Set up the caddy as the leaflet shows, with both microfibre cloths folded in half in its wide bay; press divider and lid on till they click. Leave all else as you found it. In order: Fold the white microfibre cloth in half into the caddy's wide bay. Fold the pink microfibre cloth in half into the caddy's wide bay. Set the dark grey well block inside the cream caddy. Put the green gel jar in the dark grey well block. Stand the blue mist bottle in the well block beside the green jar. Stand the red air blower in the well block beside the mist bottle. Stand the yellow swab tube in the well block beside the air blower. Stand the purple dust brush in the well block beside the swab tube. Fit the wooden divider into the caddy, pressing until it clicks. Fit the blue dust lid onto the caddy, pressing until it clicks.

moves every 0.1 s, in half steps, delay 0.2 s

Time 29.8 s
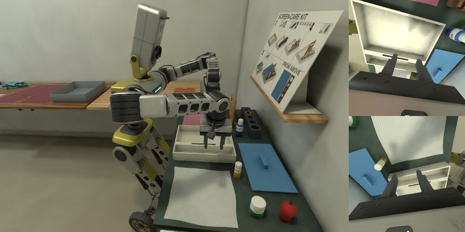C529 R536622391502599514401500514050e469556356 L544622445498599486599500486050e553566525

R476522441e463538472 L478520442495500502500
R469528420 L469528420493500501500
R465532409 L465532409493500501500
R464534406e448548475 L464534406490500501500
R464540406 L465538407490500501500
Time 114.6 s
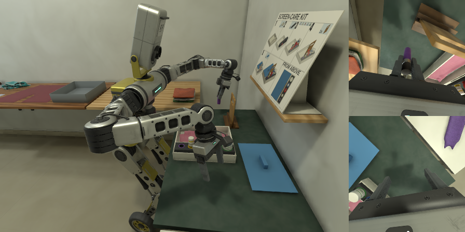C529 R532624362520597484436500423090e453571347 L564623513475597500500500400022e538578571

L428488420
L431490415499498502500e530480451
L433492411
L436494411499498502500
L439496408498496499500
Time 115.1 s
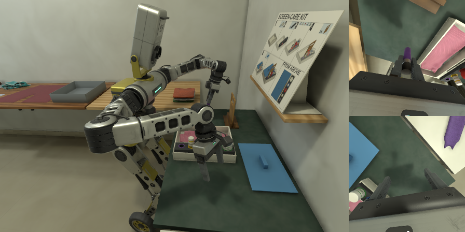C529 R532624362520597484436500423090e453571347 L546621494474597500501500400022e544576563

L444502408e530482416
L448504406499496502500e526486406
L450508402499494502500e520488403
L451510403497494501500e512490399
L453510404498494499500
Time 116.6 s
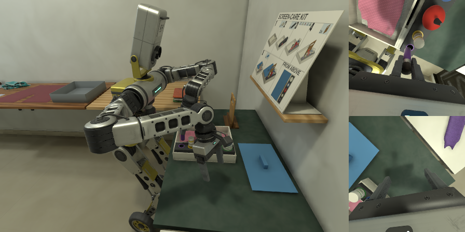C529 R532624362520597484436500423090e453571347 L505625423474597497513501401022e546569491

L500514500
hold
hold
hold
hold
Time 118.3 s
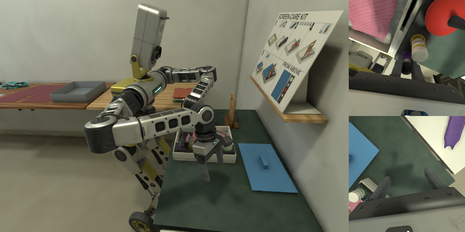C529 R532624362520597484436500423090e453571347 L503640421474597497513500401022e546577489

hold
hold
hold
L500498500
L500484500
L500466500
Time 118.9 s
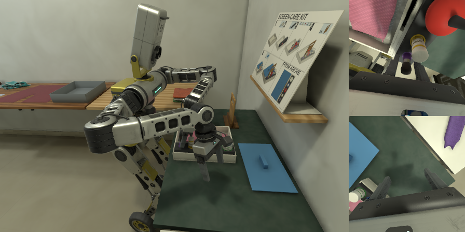C529 R532624362520597484436500423090e453571347 L503640421474597497513500401040e546577489

L500450500
L500440500
L500448500
L503460502500496500500
L515470513501488498500
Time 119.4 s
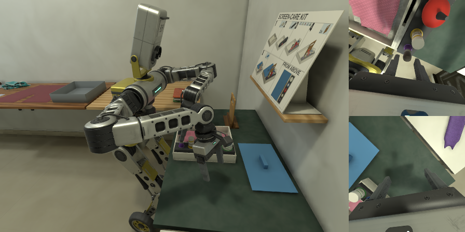C529 R532624362520597484436500423090e453571347 L503628421475597496513500401040e545572490

L531474527500480496500
L551478547501472494500
L571478566501468494500e523472585
L580480573503466495500e520476594
L580480573503468495500e514482593
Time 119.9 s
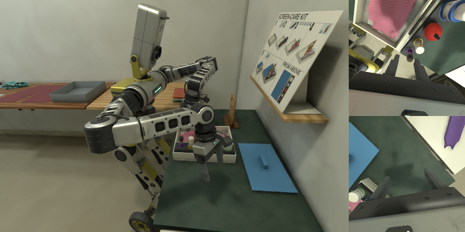C529 R532624362520597484437500423090e453571347 L514620431480598492533499406040e549565504

L580482573503470495500
L579482575505468496500
L579482575506466494500
L579480575506468494500
L579478575506466494500
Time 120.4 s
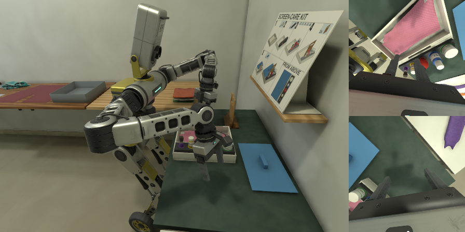C529 R532624362520597484437500423090e453571347 L534616449486599490558500419040e552562524

L580478573506464494500e483490566
L580478573507464495500e483490559
L580480573507464495500e485498551
L580486573506464497500e486502545
L582490574506464497500e486504540
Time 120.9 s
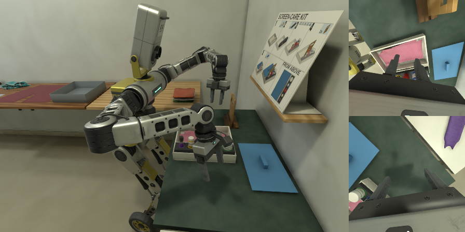C529 R532624362520597484437500423090e453571347 L556610469494599492581500442040e548560544

L582496574506466497500e488504533
L580502573508466498500
L573508567508468498500
L561512555506470497500
L539514536505478496500
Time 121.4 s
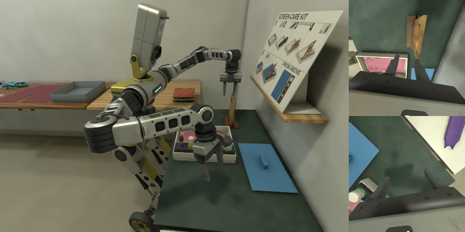C529 R532624362520597484437500423090e453571347 L580609491498600497597501474040e545562555

L520512518504484498500
L508506507503492499500
L502502501
hold
hold
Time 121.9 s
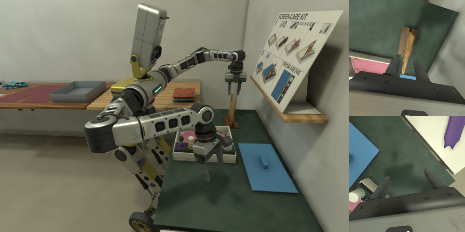C529 R532624362520597484436500423090e453571347 L586611496500600500599500487040e545564556

hold
L501510498
L501522498
L500530500
L500534500
L500532500
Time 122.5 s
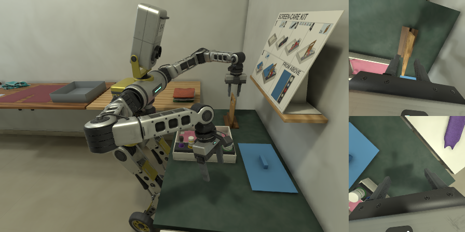C529 R532624362520597484436500423090e453571347 L586614496500600500599500487040e545564556

L500526500
L500516500
hold
hold
L500500500
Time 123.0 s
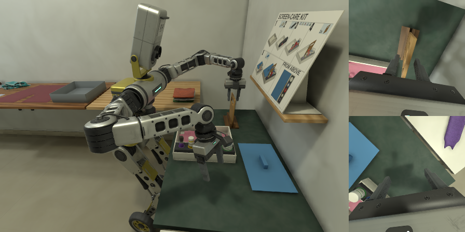C529 R532624362520597484437500423090e453571347 L586621496500600500599500487040e546567556

hold
hold
L500500500500500500460
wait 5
L500492500
L500476500
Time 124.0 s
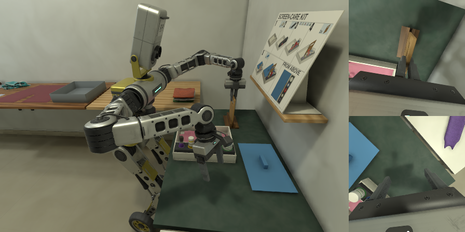C529 R532624362520597484436500423090e453571347 L586621496500600500599500487008e546567556

L500462500
L500458500
L498464496500494500500
L493472489500484500500e499482490
L482478476500474500500e499478486
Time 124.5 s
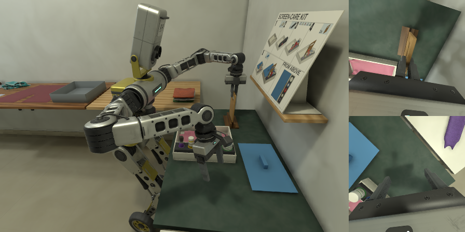C529 R532624362520597484436500423090e453571347 L586613496500600500599500487008e545565556

L468480459500466500500
L458482444500464500500
L451482436500464500500
L448484434500462500500
L448486434500462500500
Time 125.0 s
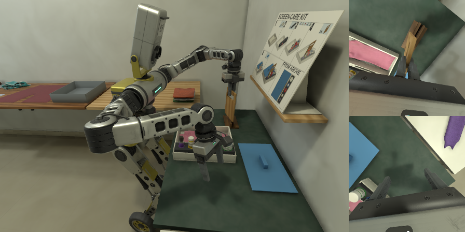C529 R532624362520597484436500423090e453571347 L576607484500600500598500519008e546559549

L450488435499462502500
L450490437500462500500e498472455
L452492438500462500500e496470454
L454492439500462500500
L454492439498462499500
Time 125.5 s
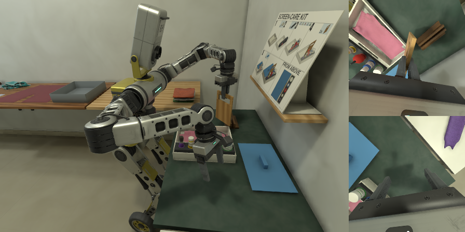C529 R532624362520597484436500423090e453571347 L563604467500600500585500552008e546552537

L454492439498464499500
L454492439500464500500
L454494439499462502500
L452496438499462502500
L450498435500462500500
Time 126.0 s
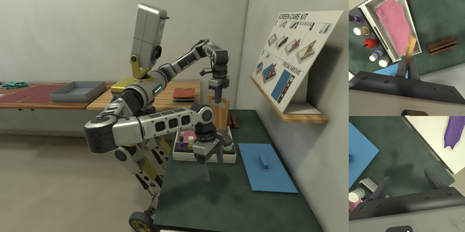C529 R532624362520597484436500423090e453571347 L550602450500600500562500578008e544547522

L448500434500462500500
L449502436500462500500e472482436
L455504442498464499500e473484443
L463506451498466499500e477490452
L473508466500470500500
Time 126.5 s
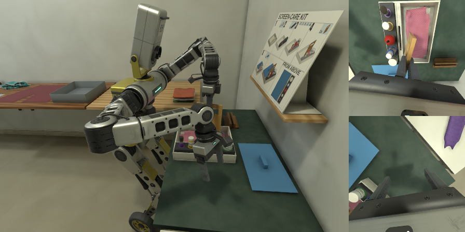C529 R532625362520597484436500423090e453571347 L538602434500600500534500594008e540543508

L487506483500476500500
L495512493500486500500
L498524499
L500524500
L500512500
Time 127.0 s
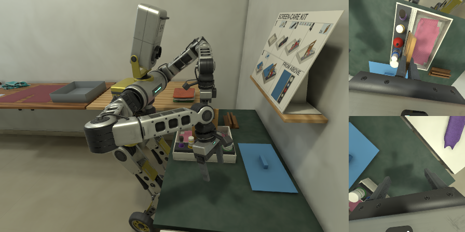C529 R532624362520597484437500423090e453571347 L533606428500600500513500599008e536542499

hold
hold
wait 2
L500508500
L497516501499500502500
L497522501
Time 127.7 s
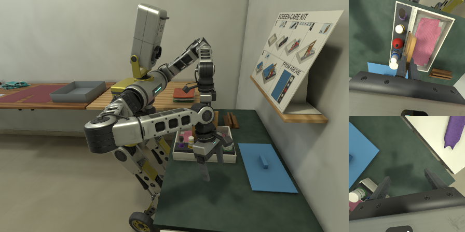C529 R532624362520597484436500423090e453571347 L533608428500600500514500599008e536543499

L500524500
L500534500
L500542500
L500542500
L500536500
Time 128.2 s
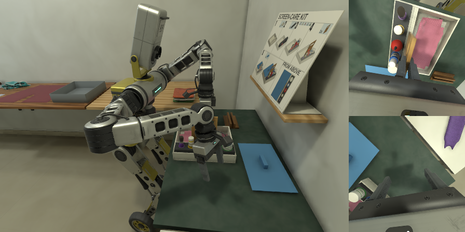C529 R532624362520597484436500423090e453571347 L532617428499600500513500599008e538546498

L498528499
L500522500
L500522500
hold
hold
hold
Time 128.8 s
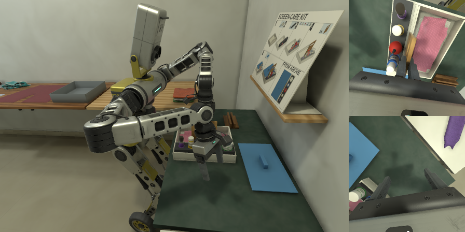C529 R532624362520597484437500423090e453571347 L532621428500600499513501599008e539548498

L500516500
L500510500
L500504500
L500498500
L500496500
hold
hold
L501500498
L501502498
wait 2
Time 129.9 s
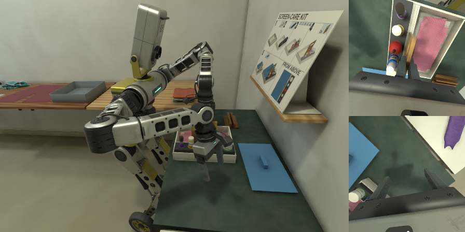C529 R532624362520597484436500423090e453571347 L532621428500600500514500599008e539548497

L500504500500500500521
hold
L500502500
hold
L500490500
L500474500
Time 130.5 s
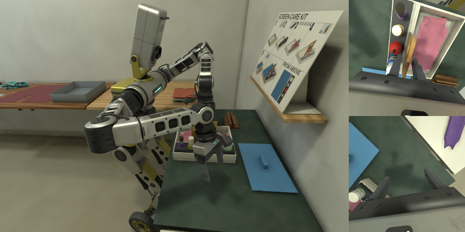C529 R532624362520597484437500423090e453571347 L532622428500600500514500599029e539548497

L500458500
L500450500
L505456512
L513474530501502503500
L523490557502504505500
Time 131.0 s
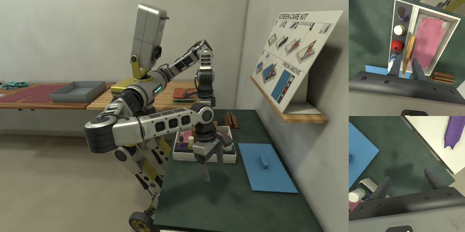C529 R532624362520597484436500423090e453571347 L532612428500600500514500599029e538544500

L533498583501506510500
L539506598501508510500e525508594
L541516602503510511500e522516595
L541524602505510512500e519524591
L541530602504508514500e515532587
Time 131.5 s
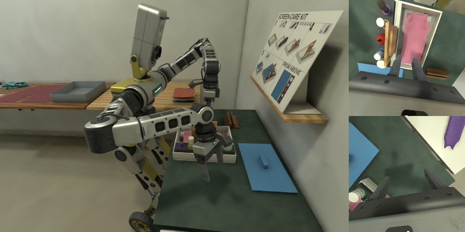C529 R532624362520597484437500423090e453571347 L540611448493600501519501598029e544546521

L540530599502508513500e509534586
L540526599503508511500e502532582
L541524602504508509500
L543524603504508509500
L542524600505508507500
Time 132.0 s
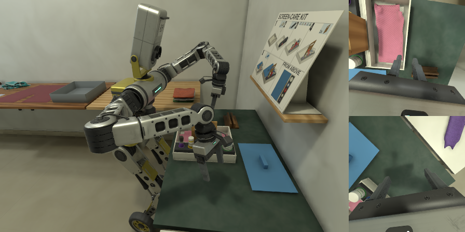C529 R532624362520597484437500423090e453571347 L550618472483598503526501597029e546553541

L541524597505506507500
L536518583503504506500
L526510559
L516504532502502501500e491502516
L506502513e495496504
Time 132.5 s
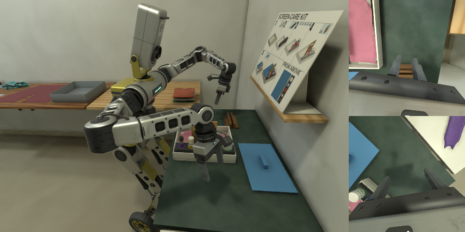C529 R532624362520597484437500423090e453571347 L561624499476597507532501595029e543562558

hold
hold
hold
B500500499
B499500490
B497500474
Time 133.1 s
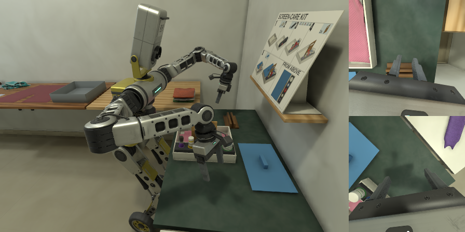C529 R532624362520597484436500423090e453571347 L563624503475597508533500595029e542562560

R497500498 L499498497 B494500457
B492500444
B491501437
B492501436
R500500500 B493500441
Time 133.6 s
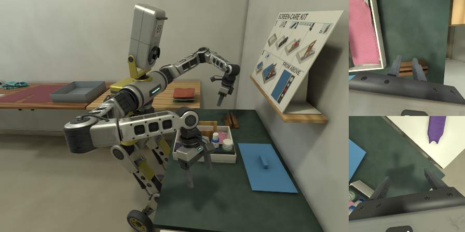C529 R515624354518597481428500431090e435571348 L564624490476597511544500590029e549562550

B494500451
B495500466
B498500484
R503500502 L501502503
L502502501
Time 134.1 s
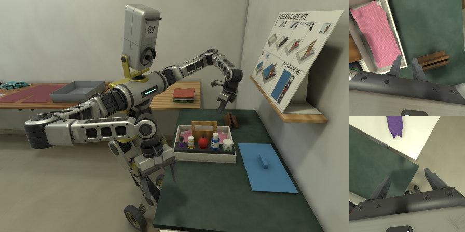C529 R485624345514597478415500447090e405571356 L561624468479597516561500579029e558562529

hold
hold
hold
L505504487498498496540
L511508472495494493540
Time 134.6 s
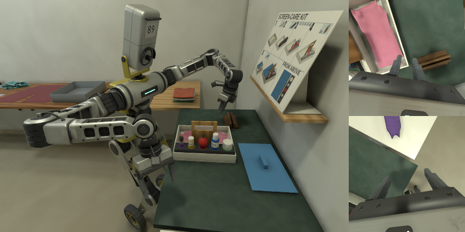C529 R486624345514597478415500447090e406571356 L561624468479597516561500579029e558562530

L522514448491488488540
L533518426488484481526
L538520413486482476500
L539518407484482475500
L540520405484480475500
